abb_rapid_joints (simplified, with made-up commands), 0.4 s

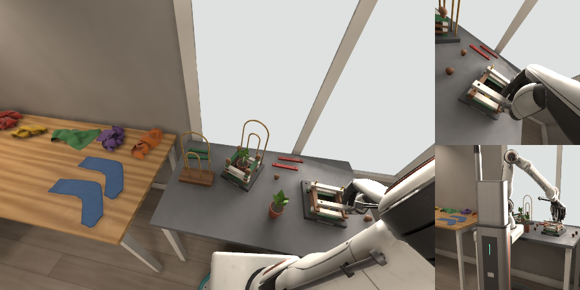R joints 64 1 134 51 37 -110, 358 -344 140, 1 -3 -100, 97 -23 2, 13, tips 21 50 176, 30 83 178, 5 85 178, -18 78 173, -39 81 155. Torso joints 502. Base. Camera 22 159 792, 71 3 -70, 4 -100 0
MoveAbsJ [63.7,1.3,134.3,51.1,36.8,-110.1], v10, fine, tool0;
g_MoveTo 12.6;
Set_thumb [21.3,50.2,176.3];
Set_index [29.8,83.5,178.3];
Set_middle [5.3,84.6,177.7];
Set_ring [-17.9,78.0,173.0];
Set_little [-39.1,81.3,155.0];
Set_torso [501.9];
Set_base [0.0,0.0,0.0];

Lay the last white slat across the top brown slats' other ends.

MoveAbsJ [63.6,1.7,134.5,52.1,36.4,-111.1], v10, fine, tool0;
g_MoveTo 0.0;
Set_thumb [23.3,69.8,170.1];
Set_index [29.0,70.3,173.6];
Set_middle [5.8,78.9,175.7];
Set_ring [-17.9,78.7,173.0];
Set_base [0.1,0.0,0.0];
